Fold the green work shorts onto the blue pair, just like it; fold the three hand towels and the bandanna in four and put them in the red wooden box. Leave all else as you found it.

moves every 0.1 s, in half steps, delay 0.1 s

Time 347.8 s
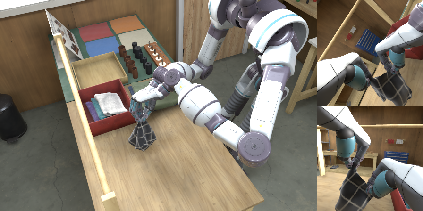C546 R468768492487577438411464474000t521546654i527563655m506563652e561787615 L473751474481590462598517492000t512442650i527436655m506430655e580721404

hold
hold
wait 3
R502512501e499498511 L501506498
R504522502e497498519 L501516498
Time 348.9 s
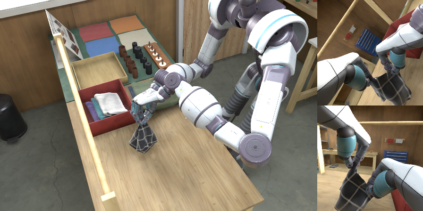C546 R469774492487578439410464474000t521546654i527563655m506563652e562787618 L474756475481591463598517492000t512442650i527436655m506430655e582723404

R518540505506494501500 L520534501504494500500m501511495
R518538505506492501500 L523530503504492502500
R520532506505492503500 L529528504505490503500
R521530504505492503500 L532526503505490503500
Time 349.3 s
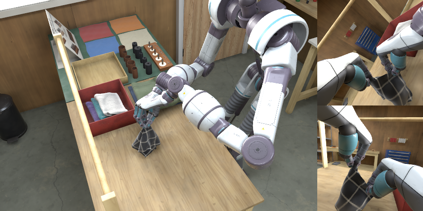C546 R473781493488580441412465469000t521546654i527563655m506563652e564787621 L478763476482592465598518497000t512442650i527436655m505430655e586727404

R522528505505492503500 L534524504504492502500
R520528506505490503500 L531524505504492502500e521512499
R519528507505490503500 L531526505505490503500e520512501
R517528506507488504500 L531526505504488505500
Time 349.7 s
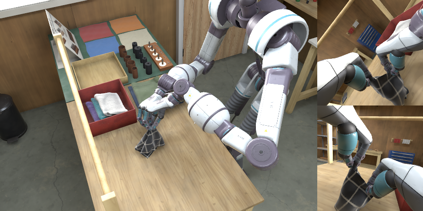C546 R477786494490582443415463462000t521546654i528563655m506563652e564786628 L485769477482593467598520505000t512442650i527436655m505430655e592731405

R516528504507486504500 L531526505504486505500
R514526503508486506500 L531526505506486505500
R514526503508486506500 L531526505506486505500
R514524503508486506500 L533526506506486505500
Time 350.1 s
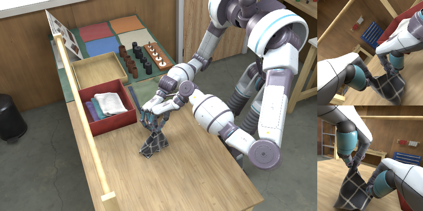C546 R481791495492584446420462453000t521546654i528563655m506563652e561784634 L491775479482594470596524514000t512442650i527436655m505430655e597736407

R514522503509486505500 L533526506506486505500
R513520505509486505500 L533526506506486505500
R513520505508484506500 L532526503506484505500e523518507
R514518503507482508500 L534526504507484508500
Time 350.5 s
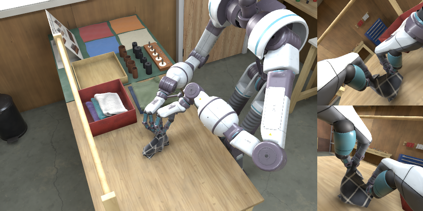C546 R484794495493586450426462445000t521546654i528563655m506563652e557782637 L497779480481594472594526523000t512442650i527436655m505430655e601740408

R513514505507482508500 L533526506507482508500
R515514506507482508500 L533528506507482508500
R517514506507482508500 L533526506507482508500
R516512504509482509500 L535526507507482508500
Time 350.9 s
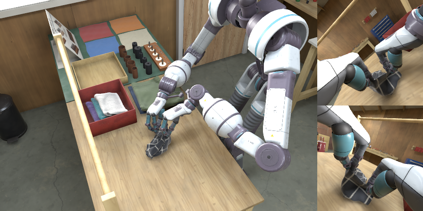C546 R487797496494588453436461435000t520547654i528563655m506563653e551778643 L503785481478594475588530536000t512443650i527436655m505431655e606745411

R519510503509482509500 L535524507506482510500e524524515
R519508503509482509500 L534526504506482510500
R520508506509482509500 L534526504507482508500
R522506505509482509500 L536526505507482508500
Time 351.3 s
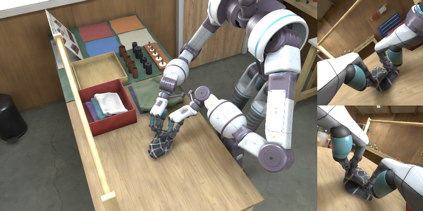C546 R491798497494590457446461425000t520547654i528563655m506563653e545774647 L509790483475594476581534548000t512443650i527436655m505431655e611750414

R524504506509484509500 L538526506507484508500
R527504505507484508500 L538528506507484508500
R526504507507486508500 L536524505505486507500e527514514
R523504507507486508500 L531522505505488507500e521512511
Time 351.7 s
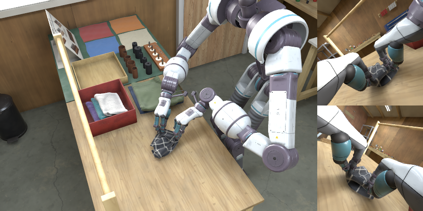C546 R497799498492592461459462417000t520547654i528563655m506563653e540770651 L517795485471593479572536559000t512443651i527435655m505431655e619755418

R518502505505490507500 L523516503504490505500e518510509
R513504505504492505500 L519514503504492502500e516510508
L511508501502494501500e509504505
R501502503
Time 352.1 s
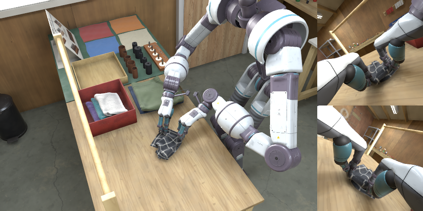C546 R500799499491593463465463414000t520547654i528563655m506563653e538768653 L520797486469593479568537564000t512444651i526435655m505431655e622757419

L503502499500500500500
hold
hold
hold
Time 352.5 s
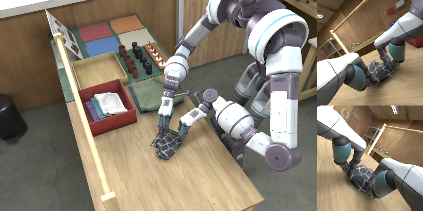C546 R500800499491593463465463414000t520547654i528563655m506563653e538768653 L521798486469593479568537564000t512444651i526435655m505431655e622756419

R498500504t504524490i501483493m501498498 Lt511484494i502517493m501507496
Rt503508496i502502500m500508501 L503500499t509501500i502499500m500497499
R500498504t502489500i502515501m500517502 Lt506515502i503485500m500489500
R500498504t501482501i501520501m500514501 L504498500t505523502i501479500m500482501
Rt500480501i501518500m500515501 Lt506526502i501481500m500486500
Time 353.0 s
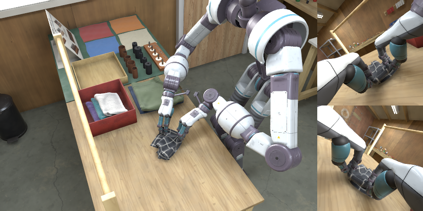C546 R500799500491593463465463414010t522543653i529572656m506575654e538768653 L521797486469593479568537564006t518452652i529428655m505424655e622756419

R501498503t500490500i500511499 L502498501t503515501i500489499
R503498504t500498500i500504499 L502498501t502505500i500497499m500499499
R503498504m500501500
R503498504 L504498502
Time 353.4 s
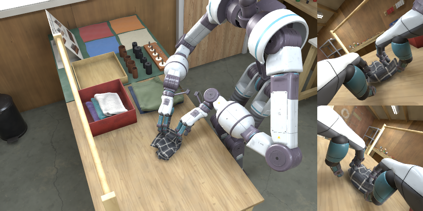C546 R500799501491593464465463414037t521530654i530586655m506587655e538767654 L521797486469593479568537564037t521471653i530414654m505414654e622756419

hold
R501498503
hold
hold
hold
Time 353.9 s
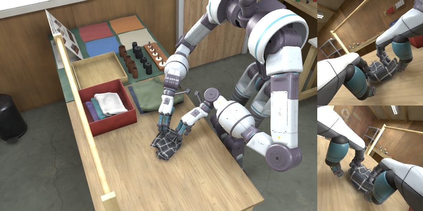C546 R501798501491593463465463414036t521530654i530586655m506586654e538767655 L522797486469593479568537564036t521470653i530414654m505414654e622756419

R501490503503502499500 L503490499499502502500
R504480506505506498500 L507478499497504505500
R504466509507510495500 L511466497496506507500
R505462512508512493500 L512462490495510509500
R499462511510510494500 L506460479495512506500e512462463
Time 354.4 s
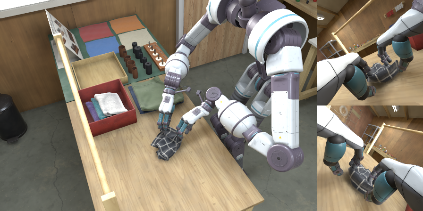C546 R501795502492594467461466414036t521530654i530586655m506586654e539768654 L523793486466592479568539561036t521470653i530414654m505414654e624755418

R497470510511506497500e477496488 L501464471495512502500e509454457
R494476508510504498500 L494470463494512499500
R492480507510504498500 L491474461495512497500
R492484507510504498500 L491478457495512497500
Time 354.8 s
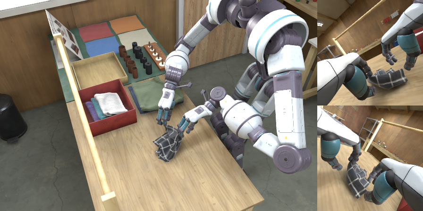C546 R500788505493596474455473415036t521530654i530586655m506586654e535767652 L523785479462590478573543553036t521470653i530414654m505414654e627744408

R493484505510504498500 L489478456496510498500
R493486505509504500500 L490482454496510498500
R493490505507504499500 L490484454499510497500
R490492506507504499500 L490484454500508496500e516434461
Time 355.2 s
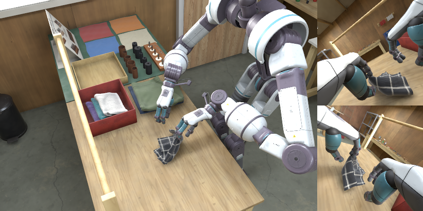C546 R499785506493598480453479414036t521530654i530586655m506586654e532767649 L521781471463590478577543546036t521470653i530414654m505414654e631733401

R488490505507504499500 L488484453502508496500
R487492504507504499500 L488486453502508496500
R489494503 L489490452503508495500
R490496502504504500500 L489490456503508495500
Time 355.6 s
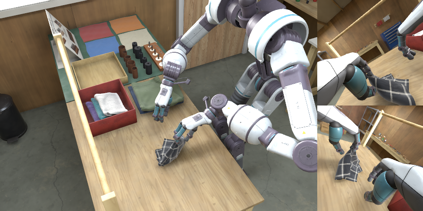C546 R497784508493599484451483415036t521530654i530586655m506586654e530766648 L519778463464591481581541542036t521470653i530414654m505414654e633723396

R490496502504504500500 L489492461502506496500
R491498500504502500500 L493496470503504499500
R493498501 L494498477503504499500
hold
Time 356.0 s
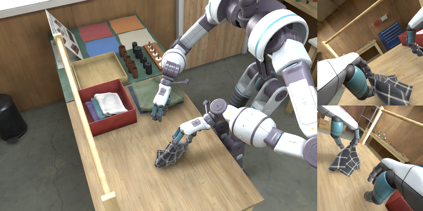C546 R495783508493599488449486415036t521530654i530586655m506586654e528766646 L517777454465592484584538539036t521470653i530414654m505414654e638712392

hold
L500500500
hold
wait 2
Lm501490500
